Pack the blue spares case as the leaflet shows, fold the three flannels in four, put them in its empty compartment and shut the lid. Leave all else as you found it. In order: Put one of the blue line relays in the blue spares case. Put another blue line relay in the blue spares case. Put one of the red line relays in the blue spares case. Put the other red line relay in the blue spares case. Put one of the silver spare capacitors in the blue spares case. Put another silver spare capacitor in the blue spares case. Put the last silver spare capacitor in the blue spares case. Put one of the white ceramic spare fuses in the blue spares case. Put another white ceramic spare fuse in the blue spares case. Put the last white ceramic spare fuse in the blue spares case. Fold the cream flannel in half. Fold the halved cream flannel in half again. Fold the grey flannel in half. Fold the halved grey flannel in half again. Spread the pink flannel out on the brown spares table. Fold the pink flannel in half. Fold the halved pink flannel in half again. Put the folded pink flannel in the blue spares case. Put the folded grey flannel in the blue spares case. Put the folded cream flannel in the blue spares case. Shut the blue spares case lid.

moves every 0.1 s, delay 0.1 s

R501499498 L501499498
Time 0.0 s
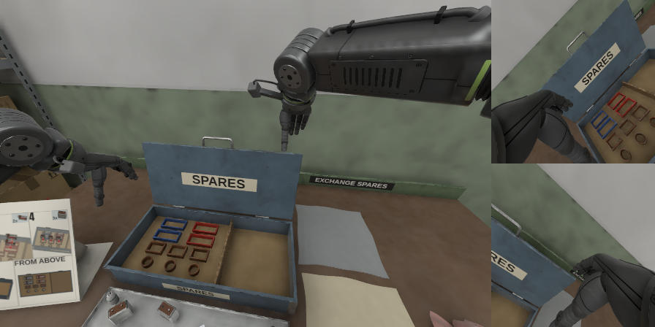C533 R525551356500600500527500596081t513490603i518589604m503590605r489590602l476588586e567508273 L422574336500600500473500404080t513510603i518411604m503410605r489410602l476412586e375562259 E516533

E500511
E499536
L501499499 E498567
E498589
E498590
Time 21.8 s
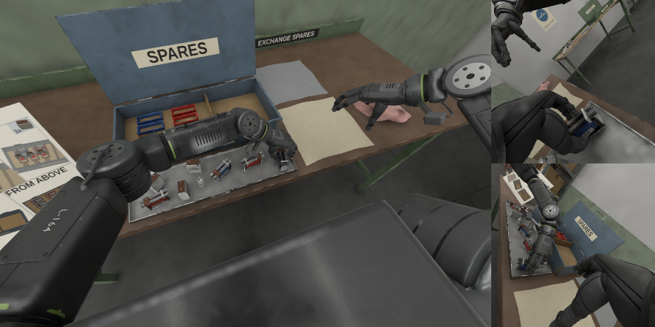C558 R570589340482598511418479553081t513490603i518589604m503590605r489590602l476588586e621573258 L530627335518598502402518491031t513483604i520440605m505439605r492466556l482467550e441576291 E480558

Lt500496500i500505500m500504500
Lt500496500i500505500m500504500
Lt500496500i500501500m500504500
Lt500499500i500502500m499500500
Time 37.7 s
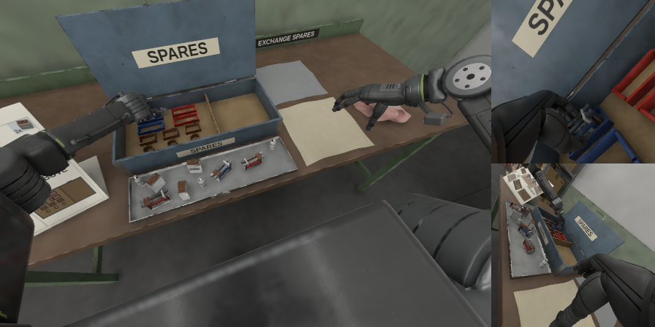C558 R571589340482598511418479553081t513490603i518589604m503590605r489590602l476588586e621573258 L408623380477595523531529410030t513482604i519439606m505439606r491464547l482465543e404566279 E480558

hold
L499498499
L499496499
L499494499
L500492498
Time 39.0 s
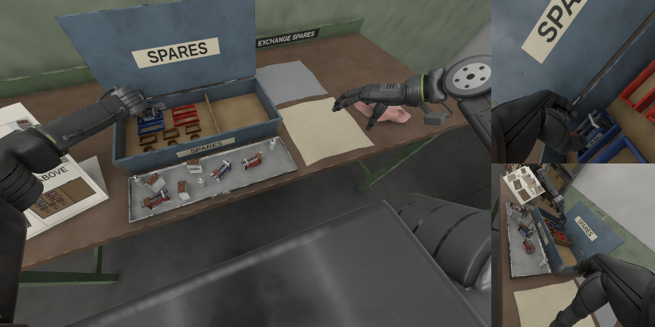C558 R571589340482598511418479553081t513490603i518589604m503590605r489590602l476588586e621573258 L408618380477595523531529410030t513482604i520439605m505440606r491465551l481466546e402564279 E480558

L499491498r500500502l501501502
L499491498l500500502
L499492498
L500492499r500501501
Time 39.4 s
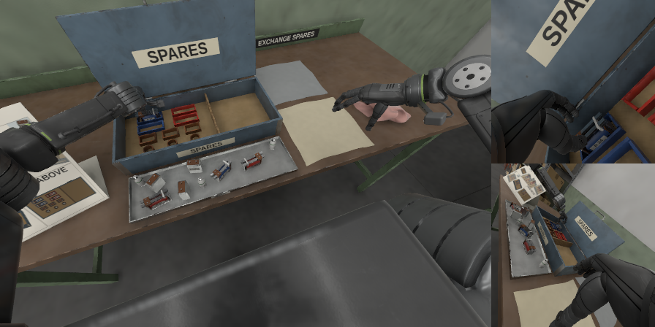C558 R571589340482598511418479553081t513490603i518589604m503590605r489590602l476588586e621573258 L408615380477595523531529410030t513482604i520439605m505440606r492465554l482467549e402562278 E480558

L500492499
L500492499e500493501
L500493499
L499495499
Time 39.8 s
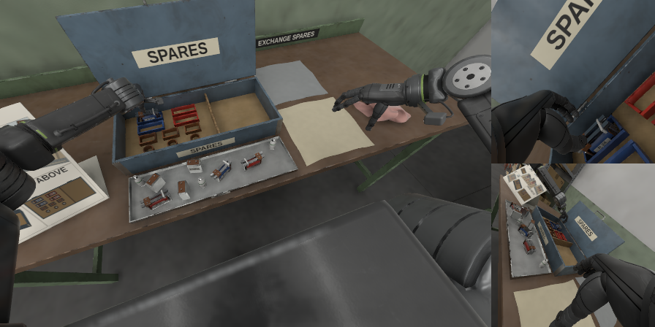C558 R571589340482598511418479553081t513490603i518589604m503590605r489590602l476588586e621573258 L408613380477595523531529410030t513482604i520439605m505440606r492466555l482467550e401561278 E480558

hold
hold
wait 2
Rr500497501
Ri501500500m501500500r500480500l501490505
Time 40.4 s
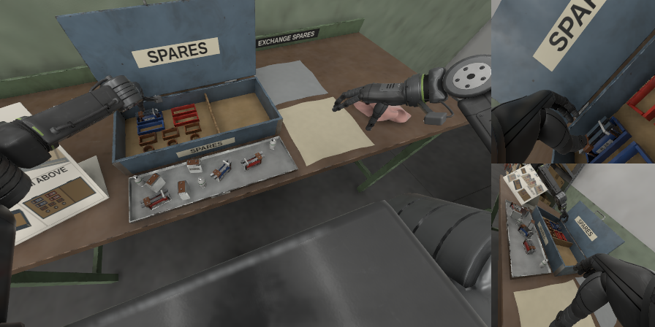C558 R571589340482598511418479553081t513490603i518589604m503590605r489589602l476588586e621573258 L408611380477595523531529410030t513482604i520439605m505440606r492466555l482467550e401560279 E480558

Ri502500500r501451484l504464503
Rm502500500r502449462l506447484
Rr502467457l505457462
Rl502481463
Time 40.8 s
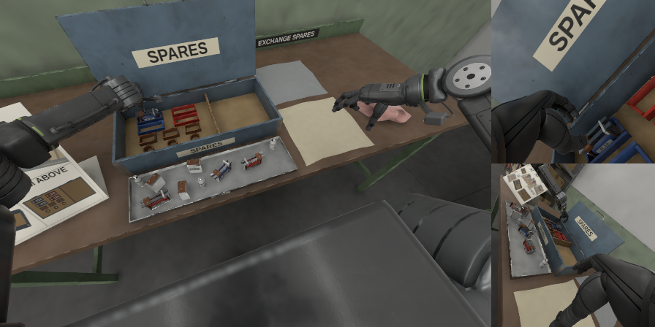C558 R571589340482598511418479553081t513490603i520589604m505590605r491537577l481541582e621573258 L408611380477595523531529410030t513482604i520439605m505440606r492466555l482467550e401560279 E480558

Rl500498478
Rl500500495
R497499499t500503501i500493501m500496500r500501497l500501497 L500498497t500504500i500496500m500496500
R490500500t500509501i500488501m500491500r500501497 L502494492500500498500t500507500i500493500m500492500
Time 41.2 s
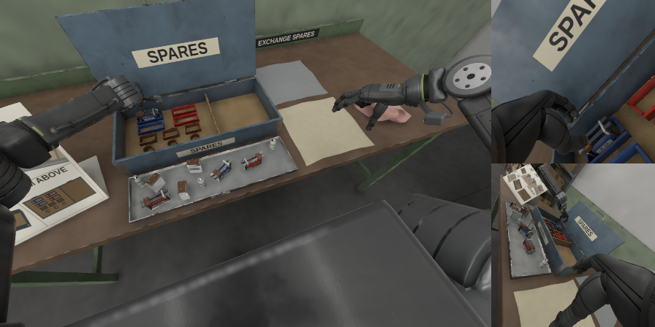C558 R571589340482598511418479553081t513489603i520589604m505590605r492533558l482532552e621573258 L408611380477595523531529410030t513482604i520439605m505440606r492466555l482467550e401560279 E480558

R480500502500501499500t500511501i500486501m500488500 L504489485499500497500
R468501504t500512500i500488500m500488500 L506483476497499494500
R457501505499502498500t500511500i500490500m500488500 L508477468496499492500
R448502507499502498500t500510500i500496500m500493500 L510472462495498491500
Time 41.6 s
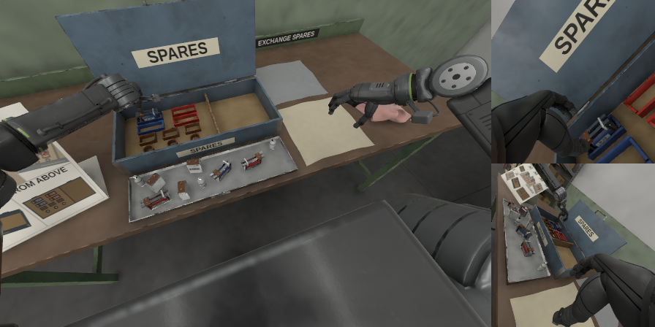C558 R564589341483598511418480554059t513502604i520572606m505576605r492534556l482533550e621571260 L410608375481596521533526409044t513489604i520433605m505432606r492466555l482467550e398558276 E480558

R442502508499502498500i500497500m500495500 L512471457494498490500e477481478
R439502509499502498500t500507500i500497500m500497500 L514474453494498490500
R438502509499503498500t500499500i500499500m500499500 L515480450494498491500
R437502508499503498500t500506499i500497499m500496499 L515489447495497494500
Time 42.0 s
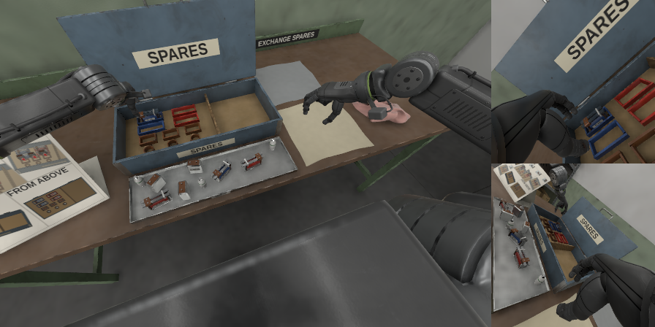C558 R546591345487599509419484556044t513512605i520567606m505569605r492534556l482533550e621561272 L414600362491598515537518409044t513489604i520432605m505432606r492466555l482467550e390554269 E480558

R437503505499503498500t500499500i500501500m500499500e477462559 L515496446496497496500
R437506500e472467556 L515502445496496498500e484493478
R439509493e468474552 L516504444496496498500e488485479
R440512486 L516505444496496498500e490477482
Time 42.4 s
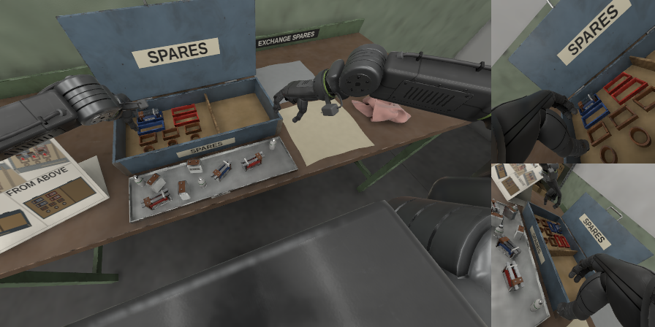C558 R526592346490599508420487559044t513511605i520568605m505568605r492534556l482533550e615548291 L420598344495599511541512410044t513489604i520432605m505432606r492466555l482467550e384552260 E480558

R442514481 L516505444496496498500e492474483
R443516478 L516505444497496498500e494476485
R443517477 L516506445497496499500e495475487
R445518476 L516508445496496499500e498476491
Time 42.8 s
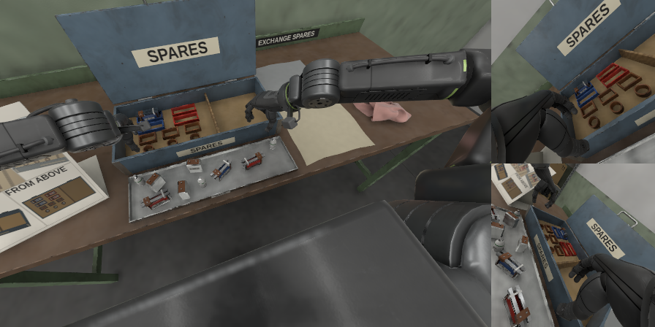C558 R505598340490599508420487559044t513511605i520568606m505568605r492534556l482533550e600540310 L426600324496600508546509412044t513489604i520432605m505432606r492466555l482467550e380542253 E480558

R448522474 L516513447496496499500e501478496
R453527470 L516521451e504483502
R460531468 L515528456498498499500e507490508
R467530470 L514530462e506497511
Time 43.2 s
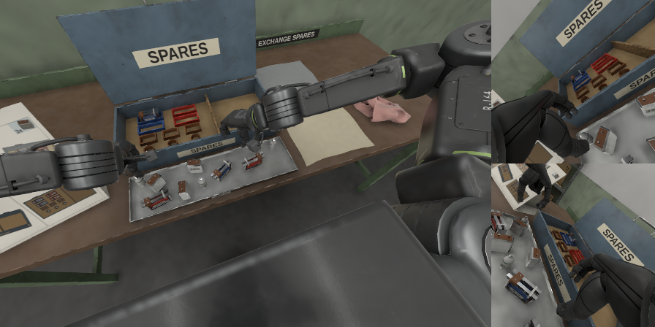C558 R489606331490599508420487559044t513511605i520568606m505568605r492534556l482533550e584543322 L431606308497600505549506413044t513489604i520432605m505432606r492466555l482467550e381537252 E480558

R474527474 L511528470499499500500e508499515
R481521479 L509523478e510499517
R487516484 L506517485e510497515
L504509491
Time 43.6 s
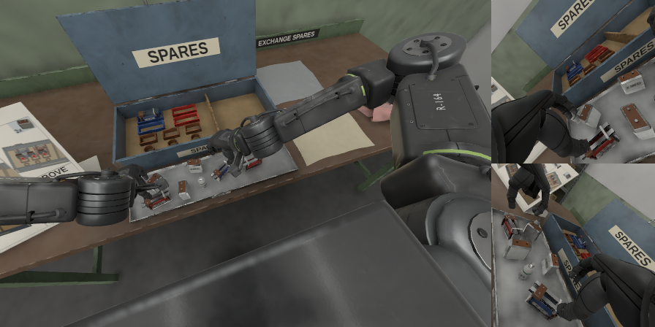C558 R481614324489599508420486559044t513511605i520568606m505568605r492534556l482533550e574550327 L434614300497600505550506413044t513489604i520432605m505432606r492466555l482467550e384536257 E480558

R497504495
hold
hold
hold
hold
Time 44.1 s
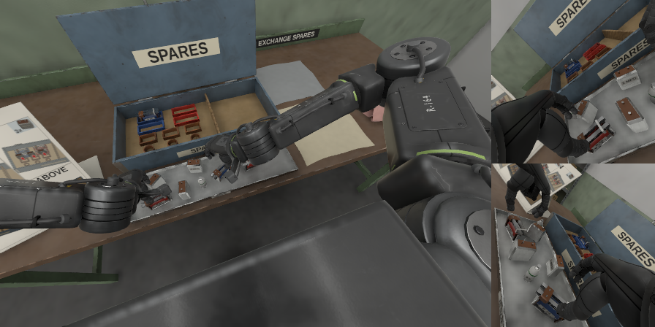C558 R480615323489599509420486559044t513511605i520568606m505568605r492534556l482533550e573551327 L435615299497600504550505413044t513489604i520432605m505432606r492466555l482467550e384536258 E480558

hold
R501499500500501500500
hold
R501500500
R501500499
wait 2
L500500499t500497500i500503500m500504500
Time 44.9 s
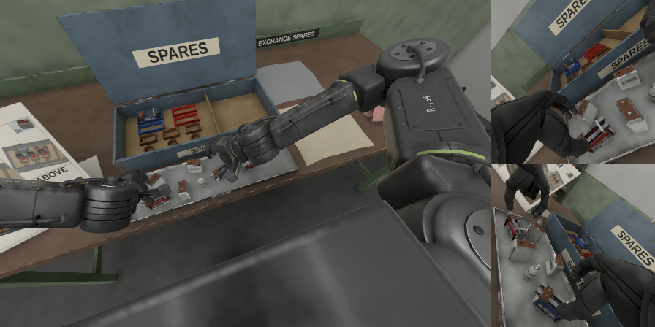C558 R481615323489599509421486559044t513511605i520568606m505568605r492534556l482533550e573551327 L435615299497600504550505413044t513489604i520432605m505432606r492466555l482467550e384536258 E480558

R501501499 L499501499500499500500t500494499i500502500m500503499
R501503499 L498503498t500499500i500501500m500501500
R500505499 L497504497t500498500i500501500m500502500
R500506500500499500500 L497505496t501492499i499505500m500505499r500500499l501500499
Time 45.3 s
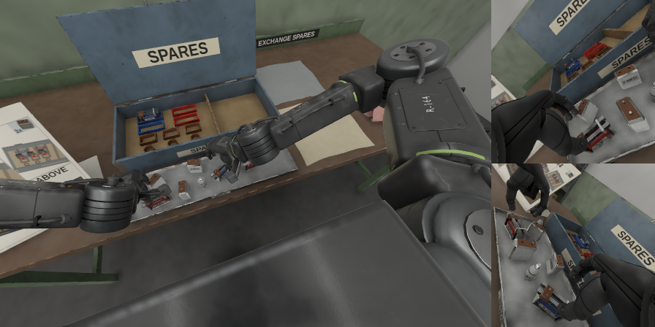C558 R481616323489599508421486559044t513511605i520568606m505568605r492534556l482533550e573551327 L434616299497600504550505414039t513486604i520434605m505434605r492466555l482467550e384536258 E480558

R500506500 L497505496t500498500i500501500m500501500r500500501l501500500
R501506500 L497505496t500502500r500500501
R501506499 L497505497r500500501
R501507499 L497505496500499500500
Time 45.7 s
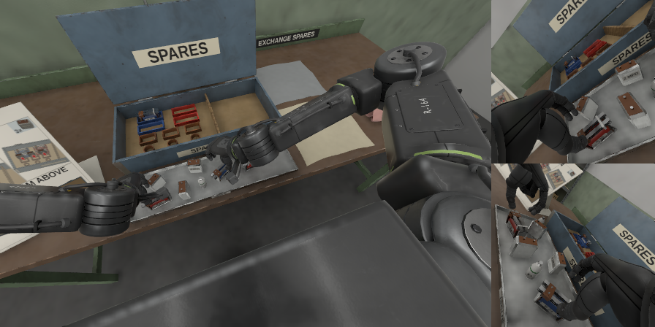C558 R481618323489599508420486559044t513511605i520568606m505568605r492534556l482533550e573553327 L433618298497600504550505414035t513484604i520436605m505436605r492466556l483467550e383537257 E480558

R500507499 L497506497
R500507499 L498506497
R500506499 L498507498
R501506499 L499507498
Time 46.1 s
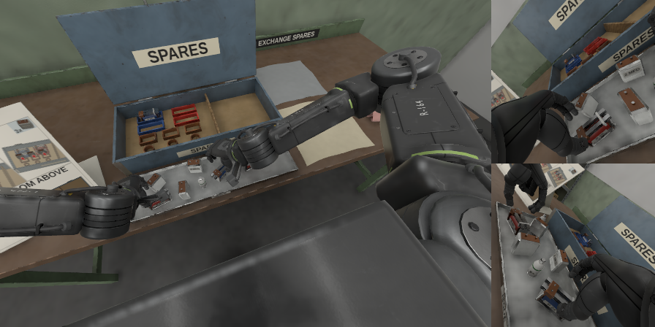C558 R481621323489599508420486559044t513511605i520568606m505568605r492534556l482533550e573554327 L432620297497600504551505414038t513486604i520435605m505436605r492466556l483467550e383539256 E480558

R501506499 L499507499
R501507499 L500507499
R500507499 L500507499
R500507499 L500507499
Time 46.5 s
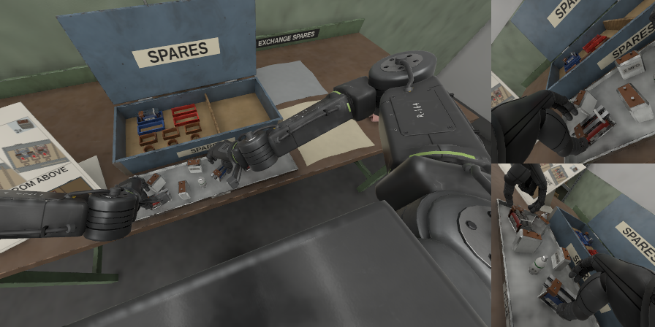C558 R481623323489599508420486559044t513511605i520568606m505568605r492534556l482533550e573556327 L432622297497600504551505414038t513486604i520435605m505436605r492466556l483467550e383541257 E480558

R500506499 L500507499
R501506499 L501507499
R501506499 L501507499
R500506499 L500507499
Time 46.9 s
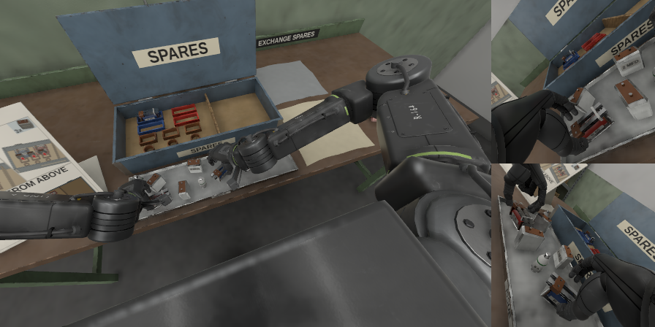C558 R481625323489599508420486559044t513511605i520568606m505568605r492534556l482533550e572558327 L432625297497600504551505414038t513486604i520435605m505436605r492466556l483467550e383543257 E480558

R500506500 L500507499
R500505499 L500506499
R500504499
hold
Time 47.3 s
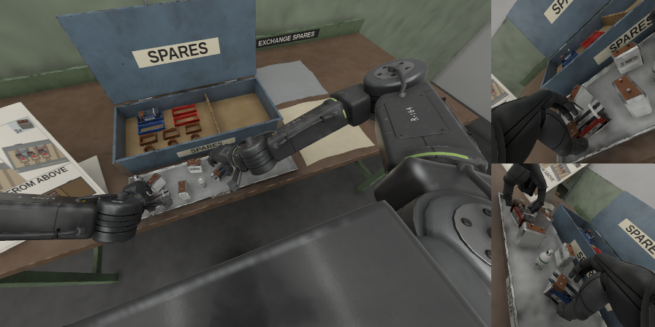C558 R481627323489599508420486559044t513511605i520568606m505568605r492534556l482533550e572560327 L432627297497600504551505414038t513486604i520435605m505436605r492466556l483467550e383545258 E480558

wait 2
Rt500503500i500497500m500497500 Lt500497500i500502500m500503500
Rt500505500i500495500m500495500 Lt500495500i500505500m500505500
Ri500495500m500495500 Lm500505500
Rt500505500i500494500m500495500 Lt500496500i500504500m500505500
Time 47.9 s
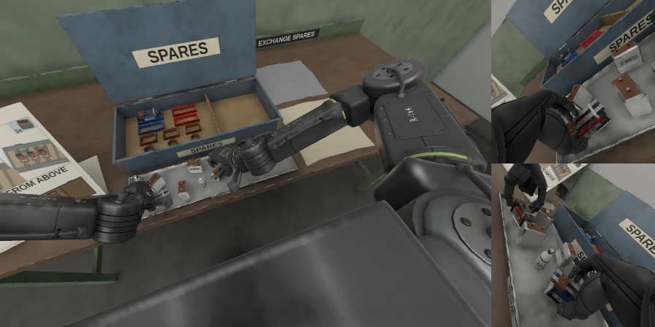C558 R481628323489599508420486559040t513513605i520566606m505565605r492534556l482533550e572560327 L432627297497600504551505414033t513484604i520437605m505438605r492466556l483467550e383545258 E480558

Rt500504500i500494500m500495500 Lt500496500i500504500m500505500
Rt500504500i500494500m500495500 Li500504500m500505500
Rt500504500i500494500m500495500 Lt500497500i500504500m500505500
Rt500505500i500494500m500495500 Lt500501500i500505500m500500499
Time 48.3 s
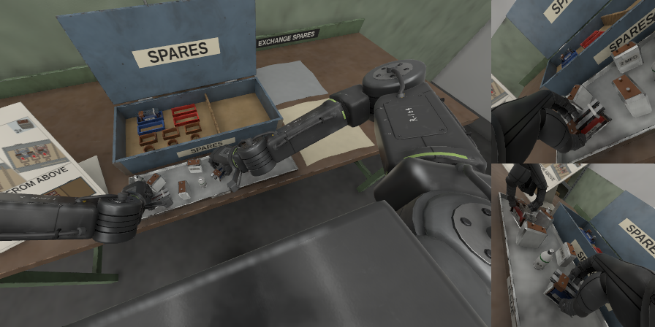C558 R481628323489599508420486559028t513518605i520558606m505559605r492534556l482533550e572560327 L432627297497600504551505414024t513480604i520443605m505443606r492466556l483467550e383545258 E480558

Rt499500500i500494500m500495500 Lt500497500i500501500m500502499
Rt500499500i500499500m500495500 Lt501488498i499504499m500506498r500500498l500500499
Rt500509498i500495498m500497498r500500499 Lt502480494i499507497m500510496l500500498
Rt502519495i499493497m500495497r500500497l501500498 Lt502479493i499509497m500510496r500500497
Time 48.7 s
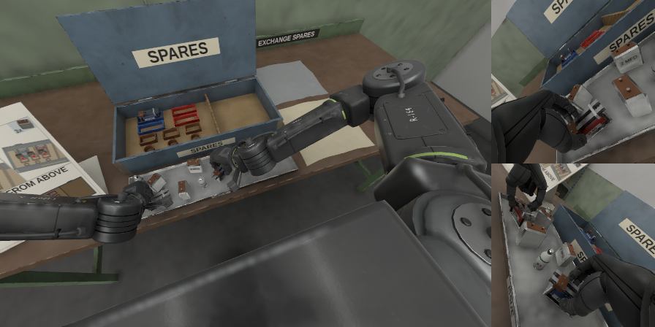C558 R481628323489599508420486559024t513518605i520554606m505554606r492534556l482533550e572560327 L432627297497600504551505414023t513480605i520444605m505444605r492466555l482467550e383545258 E480558

Rt502525492i499489496m499492496 Lt501479493i499510497m500512496l501500498
Rt502523493 Lr500500498l501500498
Rr500500498l500500498 Lr500500498
Rm500491496r500500498 Lr500500498l500500498
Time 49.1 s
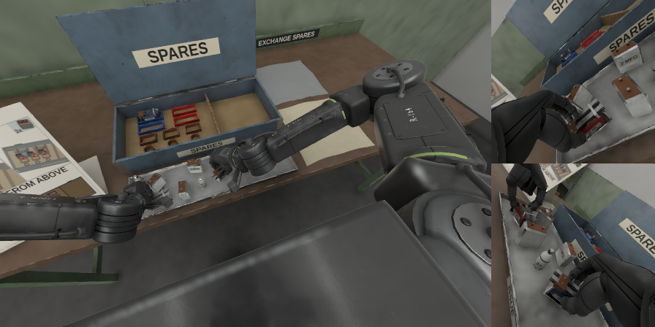C558 R481628323489599508420486559021t512521604i521554605m505555605r492534553l482533548e572560327 L432627297497600504551505414021t513478604i520445605m506445606r492466552l483467547e383545258 E480558

Rt503522493r500500498l500500498
Lr500500498l500500498
Rr500500498l501501498
R501496499 L500496499e500495500
R501491499 L500488500498501498500t502479493m499512495r500499498l500499499e499487495
R501483499r500501498l500500498 L499478500495504497500e495477486
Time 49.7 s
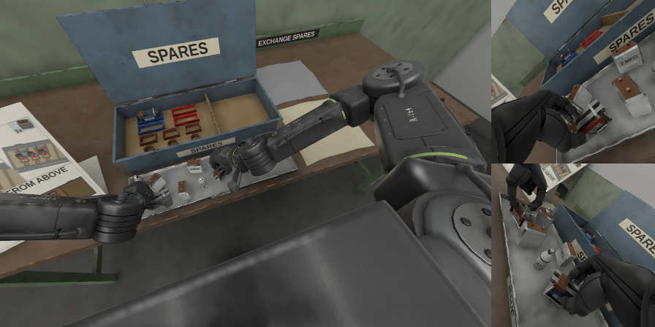C558 R481628323489599508420486559021t513521604i521554605m505555605r492534550l482534545e572560327 L432627297497600504551505414021t513478604i520445605m506445606r492467550l482467544e383545258 E480558

R501475499 L497469501493507496500e492469476
R500468499 L495464501491511496500e489470467
R500462499 L493462501491514496500e486477459
R499461502500501500500 L492467501494518496500e485490455
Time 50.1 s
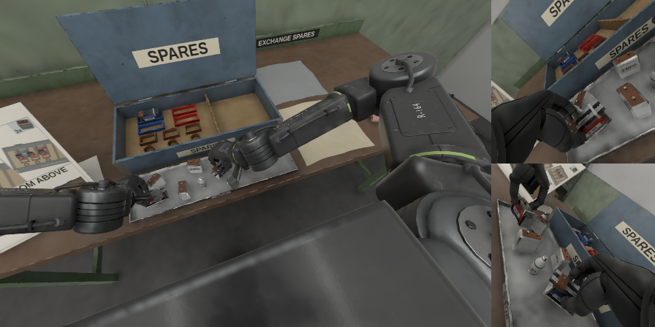C558 R481621323489599508420486559021t513521604i521554605m505555605r492535548l482534543e573556327 L431619297501600497546497411021t513478604i520445605m506445605r492466548l482466544e381536252 E480558

R496463505500502500500t503522493i497488496r500501499l500501500 L493475501498521497500e484502455
R491470512500505500500 L493483500501522499500e485512459
R485478519500509500500 L492487499503523500500e488517460
R481485526500513500500 L491489499504523500500e490518461
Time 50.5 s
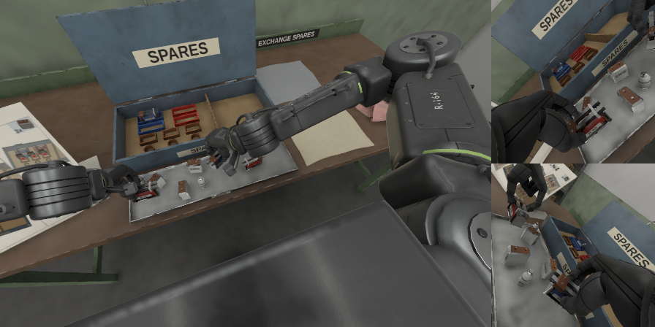C558 R480609325489599508421486560021t513521604i519554605m505554605r492535547l482535543e573548327 L428610297503600492525491404021t513478604i520445605m505445605r492466548l482466544e376535238 E480558

R478489530500514500500 L491490499504523500500e492517463
R477489532500515500500 L491489499504523500500e494515465
R477490532501515500500 L491489498503523500500e496515468
R479490530501514500500 L492489498504521500500e498512472
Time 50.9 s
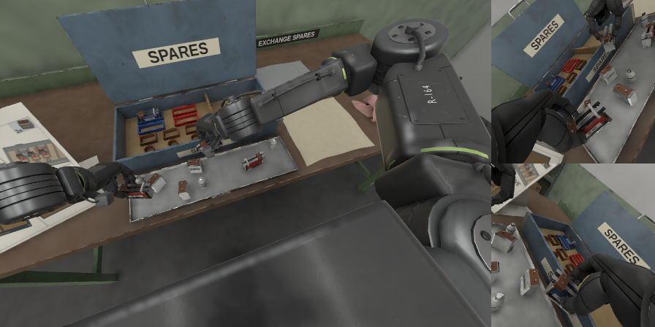C558 R473605334491599509431487571021t513521604i519554605m505554605r492535547l482535543e565545329 L426607297501600495499495400021t513478604i520445605m505445605r492466548l482466544e373541225 E480558

R481492526501512500500 L493490499503519500500e499510479
R485493521500510501500 L494492499503516500500e499508483
R489494517501508501500 L496493499502512500500e500507489
R493496511501506500500 L498495499502508501500
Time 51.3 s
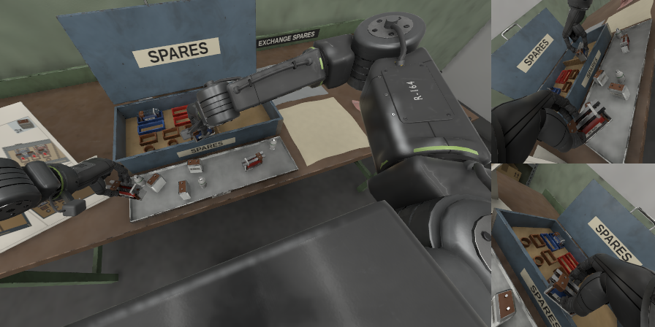C558 R466603344493599511442487581021t513521604i519554605m505554605r492535547l482535543e557543330 L423604297500600499477499403021t513478604i520445605m505445605r492466548l482466544e372544217 E480558

R497497506501503500500
hold
R501499500 L501499499500501500500
hold
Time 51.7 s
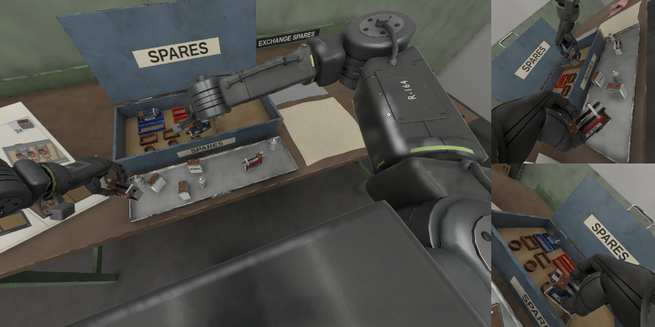C558 R464602347493599512446486583021t513521604i519554605m505554605r492535547l482535543e554543331 L422603297499600500470500405021t513478604i520445605m505445605r492466548l482466544e372545215 E480558

hold
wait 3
L502499499
L503499499
hold
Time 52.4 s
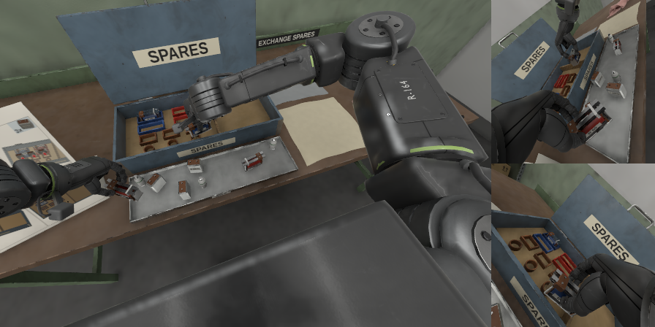C558 R464602347493599512446486583021t513521604i519554605m505554605r492535547l482535543e554543331 L422603297500600500470500405021t513478604i520445605m505445605r492466548l482466544e372545214 E480558

hold
hold
B501500500
B508502500
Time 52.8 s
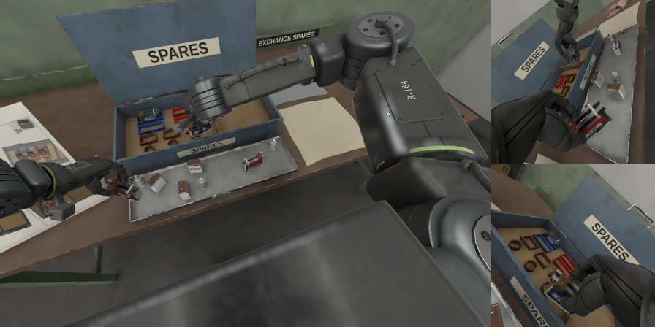C558 R464602347493599512446486583021t513521604i519554605m505554605r492535547l482535543e554543331 L422603297500600500470500405021t513478604i520445605m505445605r492466548l482466544e372545215 E480558

B521505500
B532508500
B536508500
B530507500
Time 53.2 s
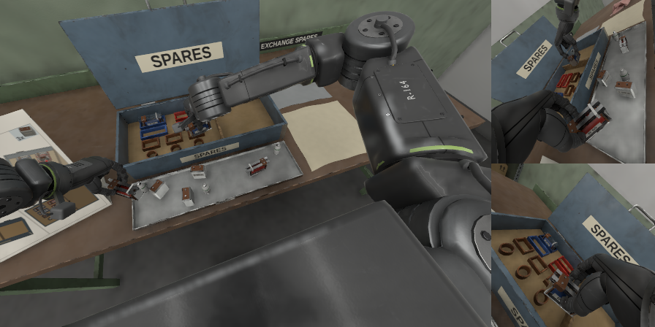C558 R464602347493599512446486583021t513521604i519554605m505554605r492535547l482535543e554544331 L422603298500600500470500405021t513478604i520445605m505445605r492466548l482466544e372545215 E480558

B516504500
hold
hold
hold
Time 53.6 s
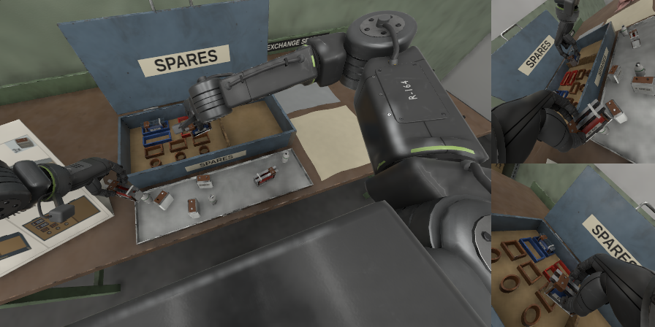C558 R465602346493599512446486583021t513521604i519554605m505554605r492535547l482535543e555543330 L423603296500600500470500405021t513478604i520445605m505445605r492466548l482466544e373545213 E480558

hold
hold
Rt501522493i499489497m500492498r499501500
hold
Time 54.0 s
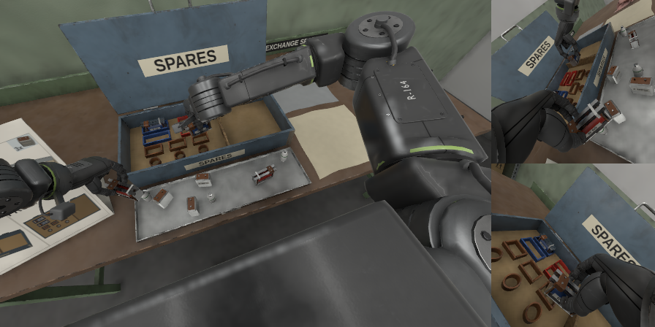C558 R464602347493599512446486583021t513521604i519554605m505554605r492536547l482535543e554543330 L422603297500600500470500405021t513478604i520445605m505445605r492466548l482466544e373545214 E480558

hold
hold
R501499500
Rm499491496
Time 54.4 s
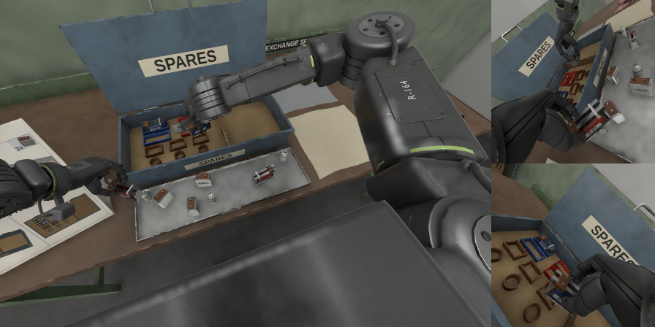C558 R464602347493599512446486583021t512521604i520554606m506555606r491536547l482535543e554543331 L422603297500600500470500405021t513478604i520445605m505445605r492466548l482466544e372545215 E480558

hold
hold
R496499500500501500500
R488500501500502500500
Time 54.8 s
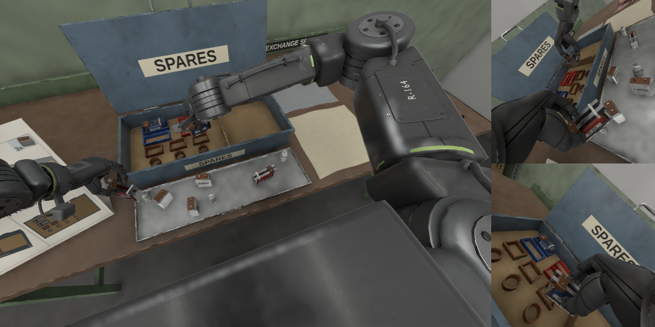C558 R464602347493599512446486583021t512521604i519554606m505555605r491536547l482535543e554543331 L422603297500600500470500405021t513478604i520445605m505445605r492466548l482466544e372545215 E480558

R477501503500504500500
R467501505500505500500
R458501506500507501500
R452502507500508501500t504522493e446507495
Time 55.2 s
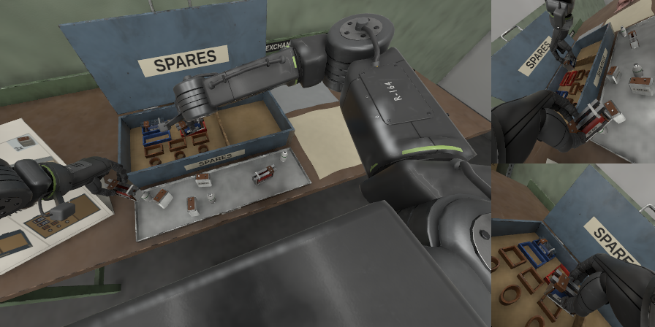C558 R456602348494599512450487586021t512521604i519554606m505555605r491536547l482535543e547544331 L422603297500600500470500405021t513478604i520445605m505445605r492466548l482466544e372545215 E480558

R448503508500509501500e442508491
R446502508501509501500e438506486
R448507509501509501500
R450512509501508501500
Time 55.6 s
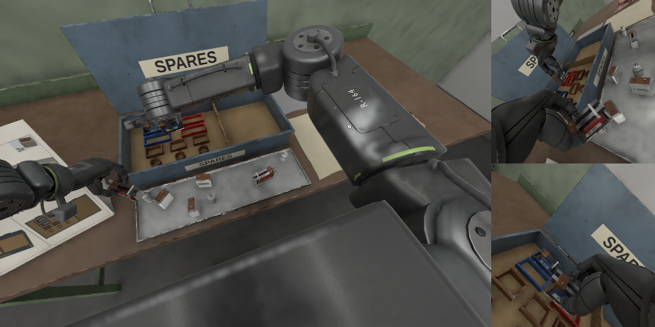C558 R437604352495599512460487591021t513521604i519555606m505555605r491536547l482535543e524547327 L422603297500600500470500405021t513478604i520445605m505445605r492466548l482466544e373545215 E480558

R458518509501506501500e451529479
R467522507501504501500e460535480
R477522506501503501500e472534482
R484518504e479527485
